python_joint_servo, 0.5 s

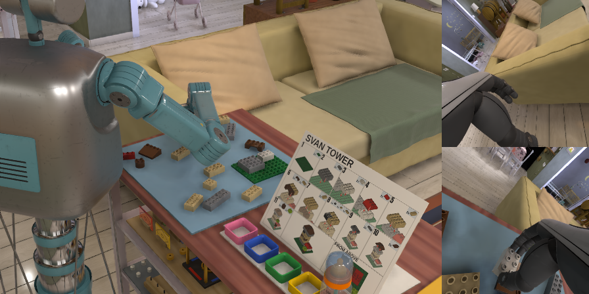R joints 29 39 -28 99 48 -64 -4, 514 -244 864, 0 0 -100, 86 51 0, 42, tips 15 17 124, 21 74 125, 4 74 125. L joints 54 17 -37 81 20 -81 32, 625 161 947, 0 0 -100, -100 0 0, 73, tips 15 -3 124, 21 -91 125, 4 -91 125. Torso joints 338. Base. Camera -1199 -839 1852, 83 23 -50, 27 -96 1
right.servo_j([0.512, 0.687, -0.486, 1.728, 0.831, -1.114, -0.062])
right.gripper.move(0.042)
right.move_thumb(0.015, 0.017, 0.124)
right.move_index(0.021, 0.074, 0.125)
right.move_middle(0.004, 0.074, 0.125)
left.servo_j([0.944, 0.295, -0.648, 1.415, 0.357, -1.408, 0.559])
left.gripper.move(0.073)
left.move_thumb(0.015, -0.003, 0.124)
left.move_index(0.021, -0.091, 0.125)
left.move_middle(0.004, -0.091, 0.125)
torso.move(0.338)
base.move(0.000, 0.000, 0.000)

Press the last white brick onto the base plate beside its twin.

right.servo_j([0.344, 0.809, -0.309, 1.794, 0.712, -1.105, 0.234])
right.gripper.move(0.027)
right.move_thumb(0.016, 0.040, 0.119)
right.move_index(0.020, 0.059, 0.122)
right.move_middle(0.005, 0.066, 0.123)
left.servo_j([0.944, 0.295, -0.648, 1.414, 0.357, -1.408, 0.559])
left.move_thumb(0.015, -0.002, 0.124)
